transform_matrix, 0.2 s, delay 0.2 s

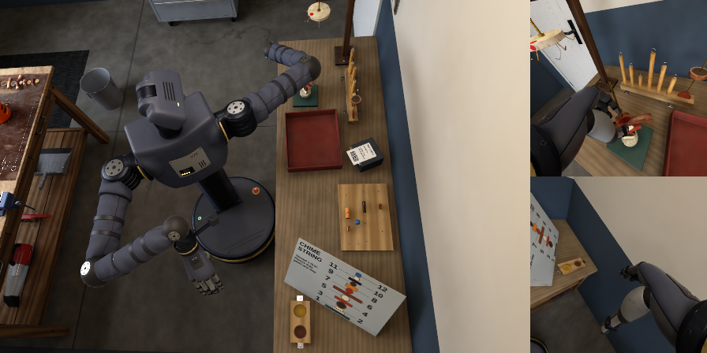R 497 -73 1263, 0 0 -100, 100 0 0, 96, tips 15 -12 123, 21 106 124, 4 106 125, -13 107 122, -28 104 102. L -233 631 981, 40 14 -91, 32 -95 -1, 14, tips 15 -27 124, 16 -67 126, 7 -43 74, -10 -41 65, -21 -40 59. Camera 783 125 2424, -39 7 -92, 43 90 -12
right matrix: 0.000 1.000 -0.001 0.497 1.000 0.000 -0.001 -0.073 -0.001 -0.001 -1.000 1.263; gripper: 0.096; thumb: 0.015 -0.012 0.123; index: 0.021 0.106 0.124; middle: 0.004 0.106 0.125; ring: -0.013 0.107 0.122; little: -0.028 0.104 0.102
left matrix: 0.860 0.318 0.398 -0.233 0.286 -0.948 0.139 0.631 0.422 -0.006 -0.907 0.981; gripper: 0.014; thumb: 0.015 -0.027 0.124; index: 0.016 -0.067 0.126; middle: 0.007 -0.043 0.074; ring: -0.010 -0.041 0.065; little: -0.021 -0.040 0.059

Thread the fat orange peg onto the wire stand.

right matrix: 0.000 1.000 0.000 0.497 1.000 0.000 0.000 -0.074 0.000 0.000 -1.000 1.263
left matrix: 0.857 0.319 0.404 -0.290 0.288 -0.948 0.137 0.603 0.427 -0.002 -0.904 0.991; gripper: 0.020; thumb: 0.015 -0.023 0.124; index: 0.015 -0.072 0.126; middle: 0.007 -0.043 0.075; ring: -0.010 -0.040 0.065; little: -0.021 -0.039 0.060
